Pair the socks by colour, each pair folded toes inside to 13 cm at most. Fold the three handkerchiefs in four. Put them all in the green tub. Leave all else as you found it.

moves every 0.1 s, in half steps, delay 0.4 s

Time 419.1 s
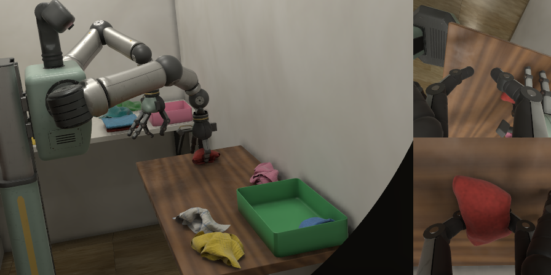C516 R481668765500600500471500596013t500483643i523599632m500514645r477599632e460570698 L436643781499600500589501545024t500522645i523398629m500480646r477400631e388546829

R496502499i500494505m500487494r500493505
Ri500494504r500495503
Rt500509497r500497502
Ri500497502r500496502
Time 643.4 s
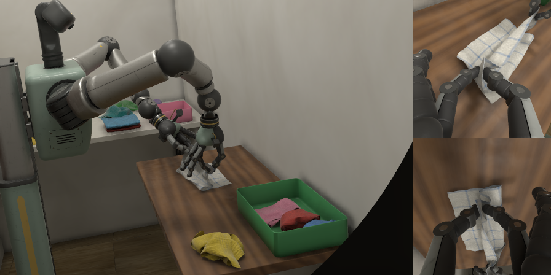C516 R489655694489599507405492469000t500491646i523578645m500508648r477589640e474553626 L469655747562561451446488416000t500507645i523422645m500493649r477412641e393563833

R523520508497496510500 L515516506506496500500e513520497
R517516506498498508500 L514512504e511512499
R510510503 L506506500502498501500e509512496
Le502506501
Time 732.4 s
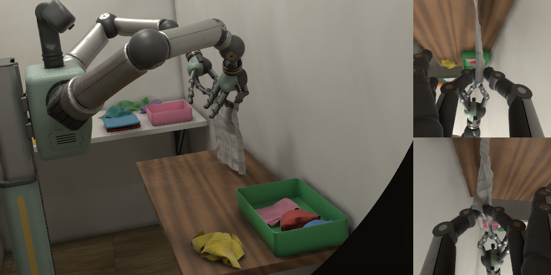C516 R510601697498583556405515474000t500490646i523583643m500507648r477584643e458541600 L493601751531574440594487532000t500510646i523422645m500495649r477422645e396539822

hold
hold
hold
hold
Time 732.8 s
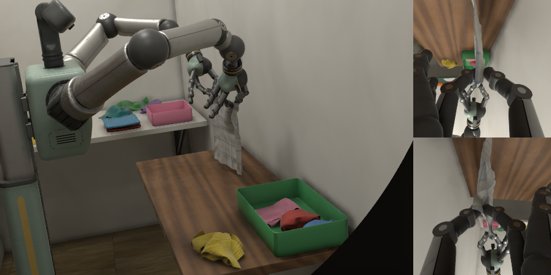C516 R510601697498583556405515474000t500490646i523583643m500507648r477584643e458541600 L493601751531574440594487532000t500510646i523422645m500495649r477422645e396539822

hold
hold
hold
hold
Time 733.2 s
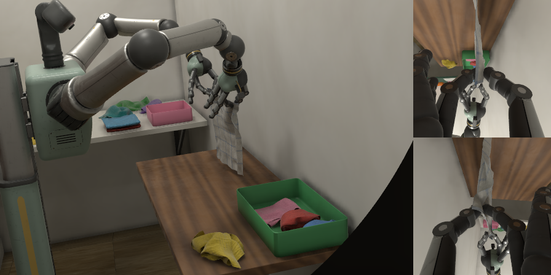C516 R510601697498583556405515474000t500490646i523583643m500507648r477584643e458541600 L493601751531574440594487532000t500510646i523422645m500495649r477422645e396539822

R506508502 L505508503501500502500
R514516504499500502500 L511516505
R515522504 L513522505499498504500
R510522503 L509522504
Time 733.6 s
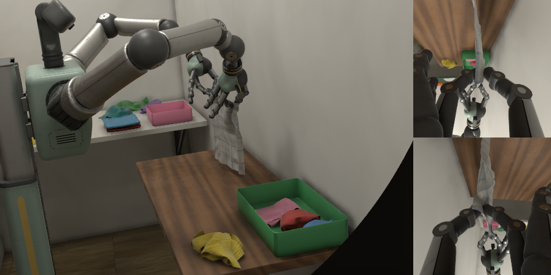C516 R510601697498583556405515474000t500490646i523583643m500507648r477584643e458541600 L493601751531574440594487532000t500510646i523422645m500495649r477422645e396539822

R500522500501500502500 L499522502499500502500
R494520498 L492520498
R488518497 L488518497501500502500
R485516496499498502500 L485516496
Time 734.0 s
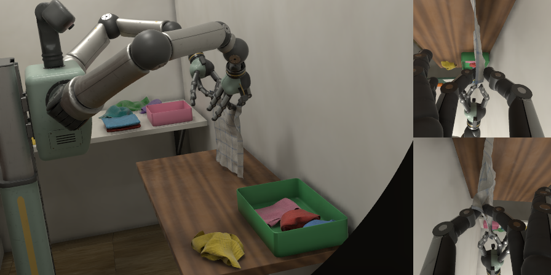C516 R513605698497583556404513474000t500490646i523583643m500507648r477584643e460542602 L496605752530575441594489533000t500510646i523422645m500495649r477422645e400541821

R477512492 L475512492
R468510490499500502500e491502485 L468510490499502502500
R458508487499500502500 L460508487501502502500e486496505
R454508486499498502500 L454508488501500502500e484496506
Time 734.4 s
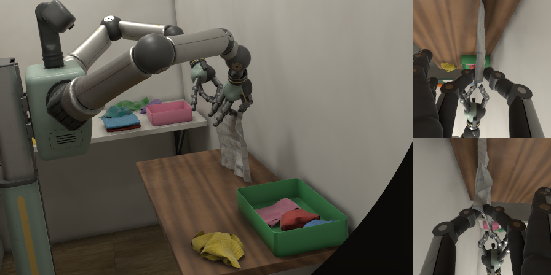C516 R512610698495583556404512474000t500490646i523583643m500507648r477584643e461545601 L495610752528576441594490533000t500510646i523422645m500495649r477422645e400542821

R454510486499498504500 L454510486501500502500e483500510
R456514486 L456514486499502504500e487504511
R456518486499500504500 L456518486499502504500
R456520486 L456520486
